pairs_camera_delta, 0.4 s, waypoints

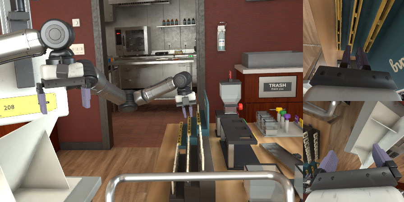R -215 11 776, 5 98 19, -89 13 -45, 94. L 179 65 1516, 17 97 18, 98 -15 -15, 18. Base. Camera 508, -5 -98 -19

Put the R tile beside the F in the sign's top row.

R: position x=+0 y=+0 z=+1 rotation rx=+0.0 ry=+0.0 rz=+0.0 | L: position x=-50 y=+59 z=-138 rotation rx=+0.4 ry=-0.7 rz=+4.9 | base forward=+0 left=+0 turn_left=+0.0
